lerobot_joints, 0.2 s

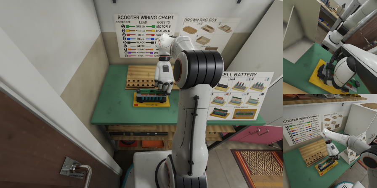R joints 2 27 83 -51 139 129, 514 -28 95, -3 0 -100, -100 7 3, 16, tips 24 40 155, 25 93 156, 9 63 91, -14 60 81, -32 59 73. Torso joints 371. Base. Camera 20 152 635, 66 -3 -75, -5 -100 0
{"j1.pos": 1.7, "j2.pos": 27.1, "j3.pos": 83.2, "j4.pos": -51.3, "j5.pos": 138.5, "j6.pos": 129.3, "grip.pos": 12, "thumb_x.pos": 24.2, "thumb_y.pos": 40.4, "thumb_z.pos": 154.5, "index_x.pos": 24.8, "index_y.pos": 92.8, "index_z.pos": 156.4, "middle_x.pos": 8.9, "middle_y.pos": 63.1, "middle_z.pos": 91.0, "ring_x.pos": -13.8, "ring_y.pos": 59.6, "ring_z.pos": 80.9, "little_x.pos": -31.5, "little_y.pos": 59.0, "little_z.pos": 73.5, "t1.pos": 371.2, "forward.pos": 0.0, "left.pos": 0.0, "turn_left.pos": 0.0}

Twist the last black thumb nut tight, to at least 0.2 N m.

{"j1.pos": -1.2, "j2.pos": 26.0, "j3.pos": 84.7, "j4.pos": -56.7, "j5.pos": 137.4, "j6.pos": 120.8, "grip.pos": 11, "thumb_x.pos": 24.3, "thumb_y.pos": 40.3, "thumb_z.pos": 154.5, "index_x.pos": 24.9, "index_y.pos": 93.0, "index_z.pos": 156.4, "middle_x.pos": 8.9, "middle_y.pos": 61.1, "middle_z.pos": 101.3, "ring_x.pos": -13.8, "ring_y.pos": 57.6, "ring_z.pos": 87.8, "little_x.pos": -31.0, "little_y.pos": 56.7, "little_z.pos": 80.0, "t1.pos": 371.2, "forward.pos": 0.0, "left.pos": 0.1, "turn_left.pos": 0.0}
